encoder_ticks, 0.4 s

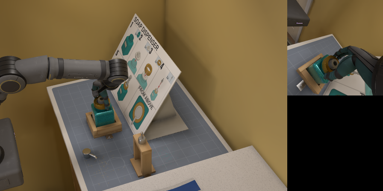R joints 30 34 26 73 21 88 -111, 491 -4 114, 0 0 -100, -19 98 0, 54, tips 13 4 105, 20 71 105, 5 70 105. Torso joints 446. Base. Camera 230 -1149 1069, 27 73 -63, 94 -35 -1
2394,2438,2347,2881,2283,3047,787,54,13,4,105,20,71,105,5,70,105,446,0,0,2048

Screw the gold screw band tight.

2428,2338,2326,3023,2367,2890,914,35,14,22,104,20,62,105,5,62,104,446,0,0,2048
